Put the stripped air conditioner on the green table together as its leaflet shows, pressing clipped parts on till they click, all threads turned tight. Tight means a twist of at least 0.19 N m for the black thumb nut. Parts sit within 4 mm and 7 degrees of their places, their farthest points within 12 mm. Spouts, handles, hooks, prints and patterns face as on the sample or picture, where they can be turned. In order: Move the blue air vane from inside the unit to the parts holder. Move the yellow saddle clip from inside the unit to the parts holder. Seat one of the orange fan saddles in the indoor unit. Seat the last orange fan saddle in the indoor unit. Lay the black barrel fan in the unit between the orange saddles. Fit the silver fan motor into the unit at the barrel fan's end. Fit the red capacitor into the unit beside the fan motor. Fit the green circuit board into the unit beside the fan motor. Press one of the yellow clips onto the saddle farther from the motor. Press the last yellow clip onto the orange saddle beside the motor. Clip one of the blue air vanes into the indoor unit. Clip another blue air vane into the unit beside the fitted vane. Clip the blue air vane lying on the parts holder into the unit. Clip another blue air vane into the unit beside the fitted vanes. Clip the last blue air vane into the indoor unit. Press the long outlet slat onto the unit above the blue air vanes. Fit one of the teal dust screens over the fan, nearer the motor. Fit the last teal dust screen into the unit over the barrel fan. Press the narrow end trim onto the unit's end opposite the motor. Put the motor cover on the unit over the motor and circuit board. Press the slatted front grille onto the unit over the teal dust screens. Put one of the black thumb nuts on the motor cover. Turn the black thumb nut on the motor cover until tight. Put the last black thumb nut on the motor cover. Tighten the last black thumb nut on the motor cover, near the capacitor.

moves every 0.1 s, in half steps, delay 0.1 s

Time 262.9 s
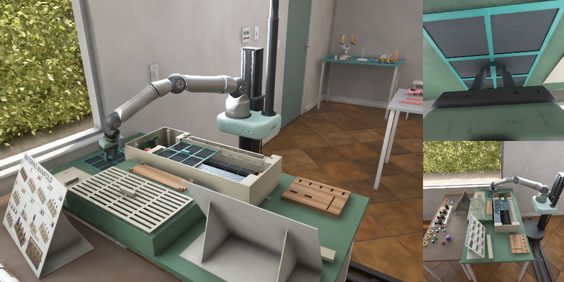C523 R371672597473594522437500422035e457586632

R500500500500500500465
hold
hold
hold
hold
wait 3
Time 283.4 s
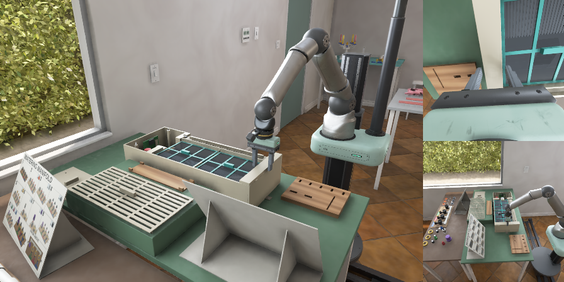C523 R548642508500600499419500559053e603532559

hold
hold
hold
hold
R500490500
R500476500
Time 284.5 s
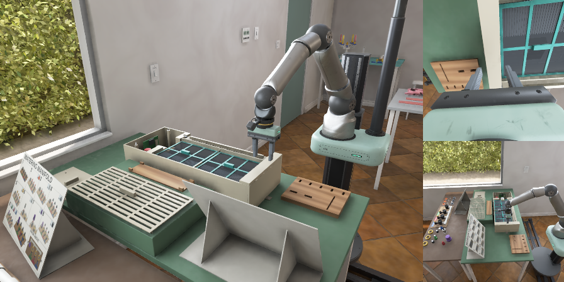C523 R548630509500600500419500558053e607528562

hold
R500500500
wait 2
B500496500
B500490500
B500484500
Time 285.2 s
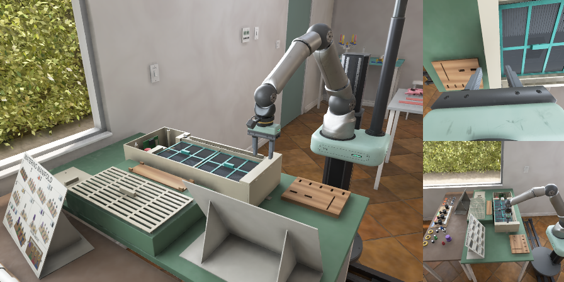C523 R547630509500600500419500558053e605528563

B499477501
B499471501
B500465501
B500460501
B499454501
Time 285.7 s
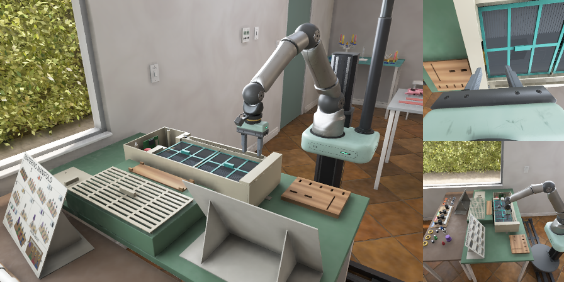C523 R535630518500600500419500558053e591528573

B499449501
B500445502
B499442502
B498438502
B499435502
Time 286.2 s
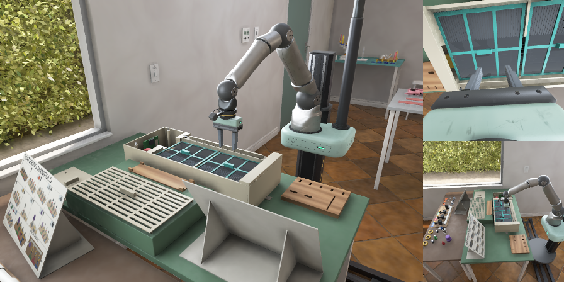C523 R511630535500600500418500558053e566528592

B499433502
B498431501
B498430501
B498429502
B498429502
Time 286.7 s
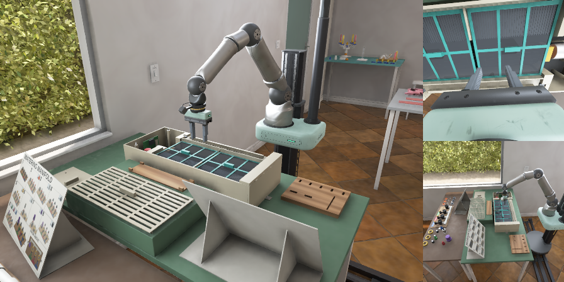C523 R480630557500600500418500557053e535528614

B498431502
B498432502
B498434502
B498436502
B498440502
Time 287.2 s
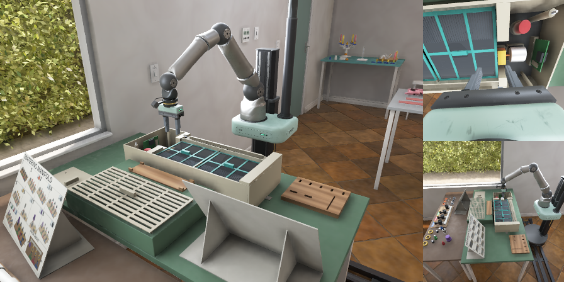C523 R450630579500600500417501557053e505528636

B498444501
B498448501
B499452501
B499457501
B498463501
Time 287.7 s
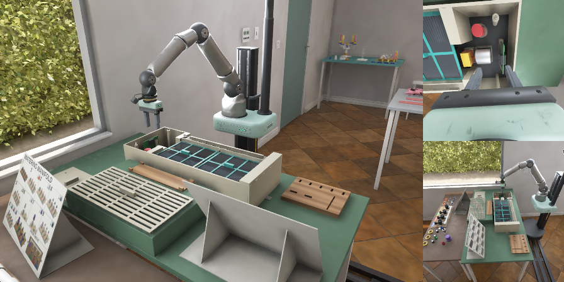C523 R426630596500600500417501556053e482528652

B498469501
B499475501
B500481501
B500488500
B499495500
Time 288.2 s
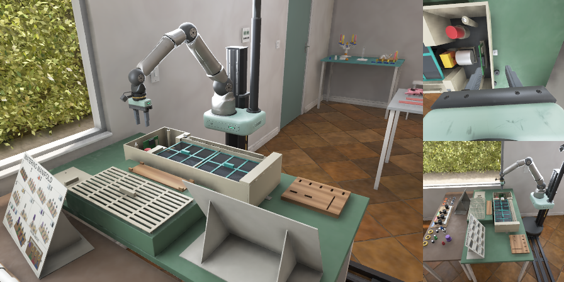C523 R415630604501600500417501556053e471528660

hold
hold
hold
hold
hold
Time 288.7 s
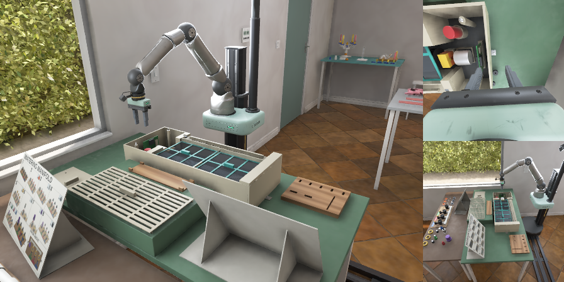C523 R414630605500600500417500556053e471528660

R498500498498508502500
R496502496496518502500
R488506490492534502500
R479510479486548503500
R469514469484558505500
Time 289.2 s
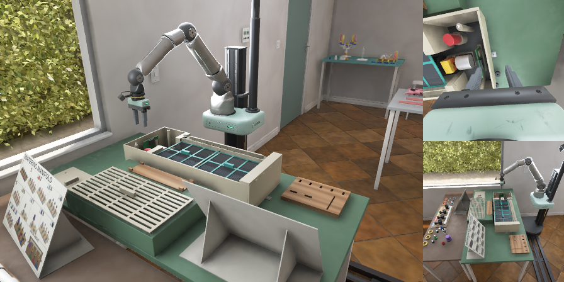C523 R412631603498600495430502571053e472529659

R459518462482562503495
R454522458480564501500
R450522456478564501495
R448522454478562501500
R448522454478562497496
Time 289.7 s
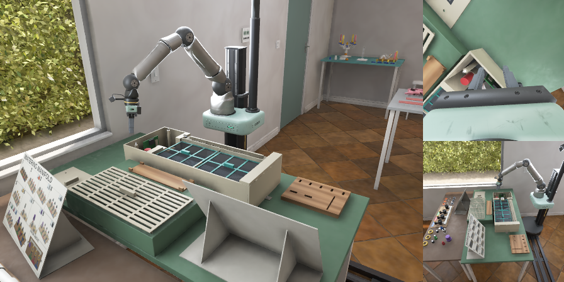C523 R400636592489597480483518597043e467535652

R450522454476562495500
R450522454474562495500
R450522454472560493500
R450522454470558491497
R450522456470558489500
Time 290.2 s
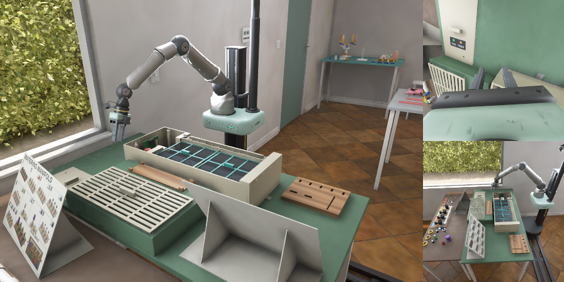C523 R386642579479592467540539583036e461546644

R450520454468558489500
R450520454466556487500
R450522456467556485500
R450522456465554483500
R452522454465552481500
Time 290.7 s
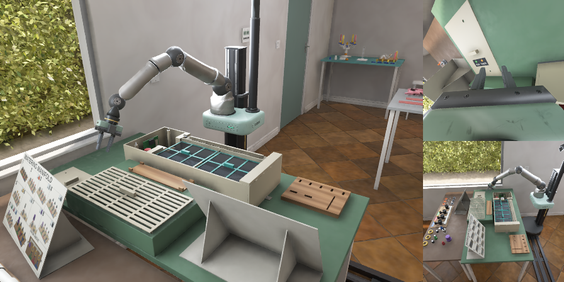C523 R371649566469583454580549534036e455559638

R450522456463552479500
R452524454461550479500
R450524456461548477500
R450524456459546474500
R452524458459546476500
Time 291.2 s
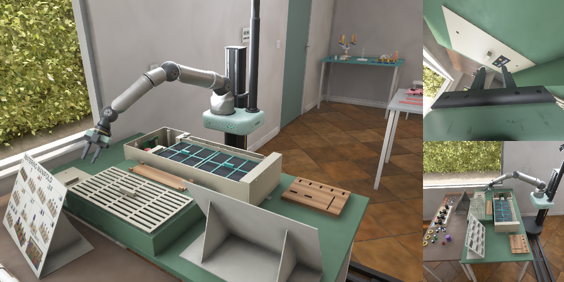C523 R358655554461572443592530475036e448578634

R453524460461544477500
R463520467469534481500
R473514477476524487500
R485506485486514493500
R492504494494506498500
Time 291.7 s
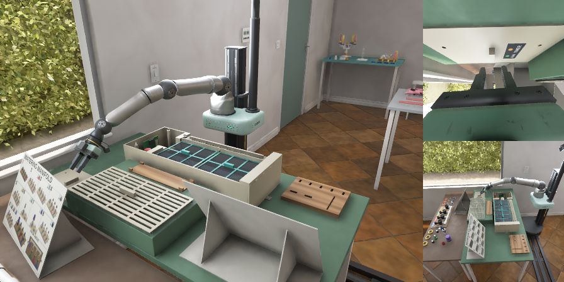C523 R347660545453562437581502441036e445597632

hold
hold
hold
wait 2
R500510500500500498500
R500522500
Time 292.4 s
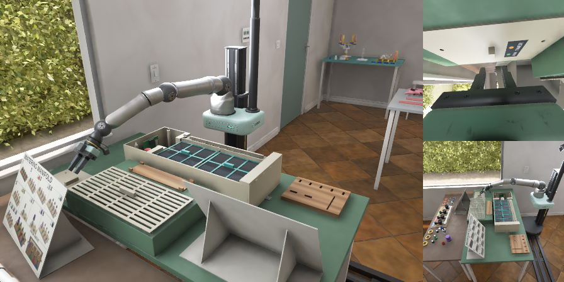C523 R347661545453561437580500440036e445598632

R498536500
R500540500
R500536500
R500522500
R500510500
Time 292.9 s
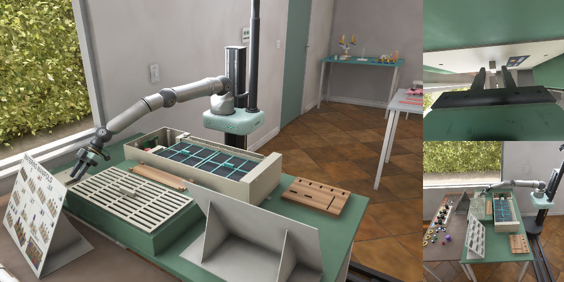C523 R347670545453562437580500440036e444606633

hold
hold
R500500500500500500464
hold
hold
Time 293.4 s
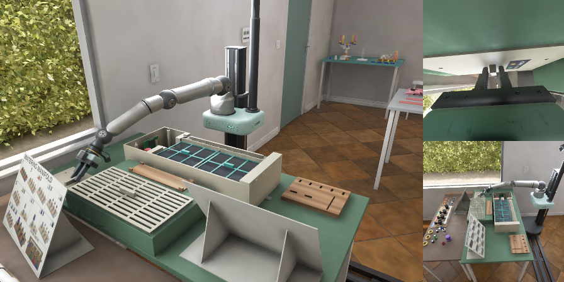C523 R347671545453562437580500440013e444607633

hold
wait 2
R500486500
R500468500
R500440500
R500418500
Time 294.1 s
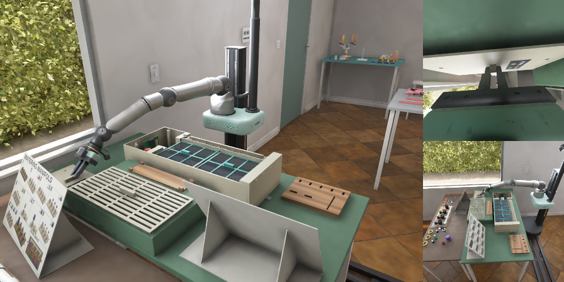C523 R347664545453562437580500440013e444600632

R508402504500494500500
R522400513500488500500
R547414528500474500500
R575432537500458500500
R589442541500450498500
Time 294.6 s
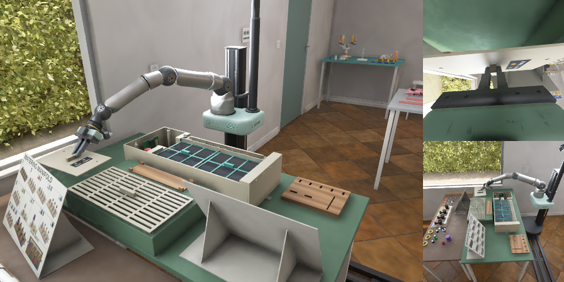C523 R357640550466562429590500457013e445571641

R594450544500448498500
R600464550498446500500
R602476554498444500500
R604486556500444498500
R606492556500442498500
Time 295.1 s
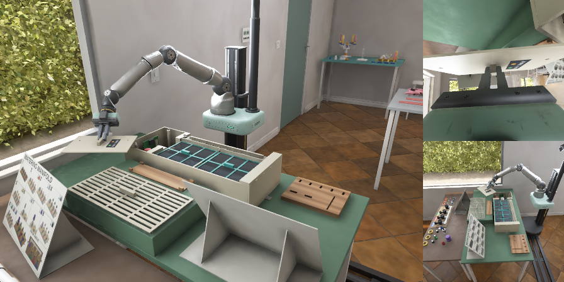C523 R385630564505561421600500507013e446552658

R604494558500442498500
R602494560500444498500
R604498562500444498500
R604504564500444498500
R600512562500448498500
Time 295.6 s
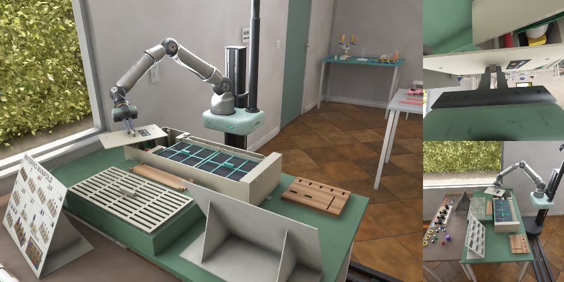C523 R414629580545561435582500557013e448545665

R594514560500452500500
R576512549502460500500
R555512536502470498500
R529508521500482498500
R512504508
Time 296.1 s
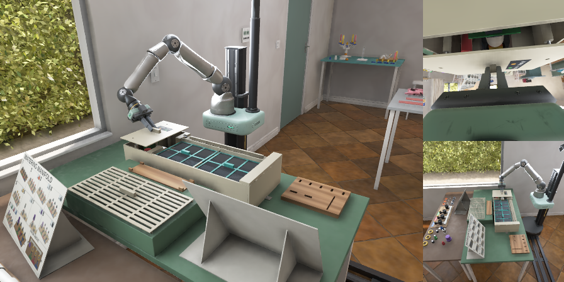C523 R433632592564561453559500581013e450542667

hold
hold
hold
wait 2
R500510502500498500500
R502520502
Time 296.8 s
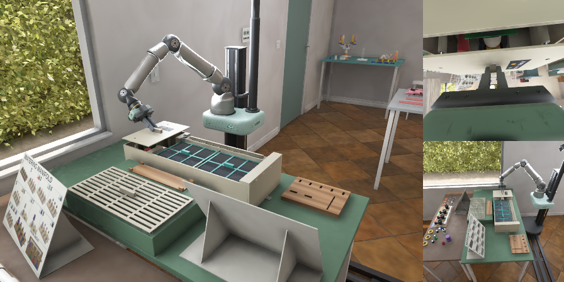C523 R433633592564561454559500581013e450543666

R500522500
R500522500
R500520502
R500516502
R500514500
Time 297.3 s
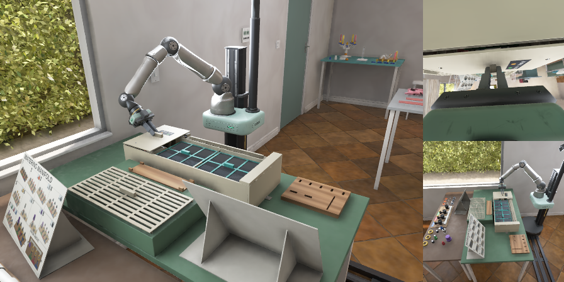C523 R433639592564561454558500581013e448546665

R500512500
R500506500
R500506500500500500500
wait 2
R500502500500500500513
hold
